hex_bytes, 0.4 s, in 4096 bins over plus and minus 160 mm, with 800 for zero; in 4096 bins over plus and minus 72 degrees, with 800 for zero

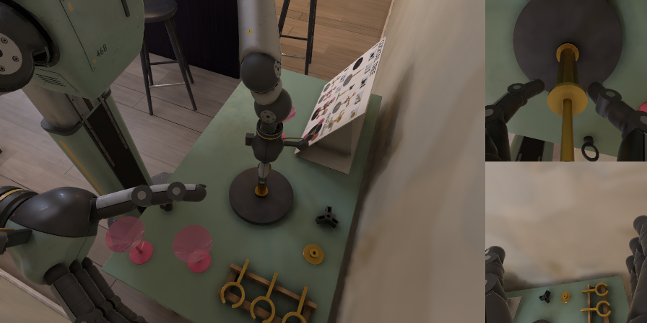R -72 281 81, 96 17 -22, -27 38 -89, 126, tips 0 -75 145, 23 74 147, 0 74 147, -23 74 147. L 65 615 430, 0 100 1, -16 1 -99, 44, tips 0 32 145, 23 -102 129, 0 -30 146, -23 -97 134. Base. Camera 761, 1 80 60, 100 -1 0

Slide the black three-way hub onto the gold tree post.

8008008008008008000008008008008008008008008008008008008007FD7FE61180080080082B80085E7FF8008008008007A58068007E77E5800800800
